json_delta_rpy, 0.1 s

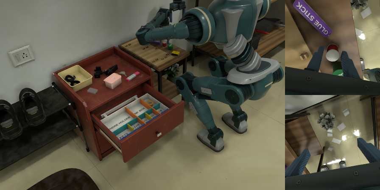R 604 -130 598, -1 0 -100, -1 -100 0, 110. L 467 98 531, 0 0 -100, -43 -90 0, 40. Base. Camera -805 1071 1386, 66 -40 -64, -56 -83 -7

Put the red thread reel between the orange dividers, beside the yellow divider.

{"left": {"grip": 0.17}}
